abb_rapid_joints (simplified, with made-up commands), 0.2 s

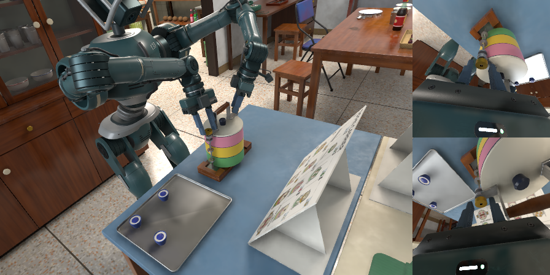R joints 113 17 -108 114 -95 79 -68, 422 -36 195, 36 -10 -93, 28 96 0, 35. L joints 117 34 -123 96 -46 74 82, 423 130 196, -30 -22 -93, 60 -80 0, 35. Torso joints 349. Base. Camera 899 -582 667, -55 61 -57, 79 61 -11
T_ROB_R: MoveAbsJ [113.0,17.0,-108.1,113.6,-94.9,79.1,-67.6], v10, fine, tool0;
T_ROB_R: g_MoveTo 35.3;
T_ROB_L: MoveAbsJ [116.9,34.1,-123.0,95.5,-45.8,74.3,81.6], v10, fine, tool0;
T_ROB_L: g_MoveTo 35.3;
Set_torso [348.7];
Set_base [0.0,0.0,0.0];

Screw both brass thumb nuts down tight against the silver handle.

T_ROB_L: MoveAbsJ [117.3,34.5,-123.4,96.2,-46.1,73.2,83.0], v20, fine, tool0;
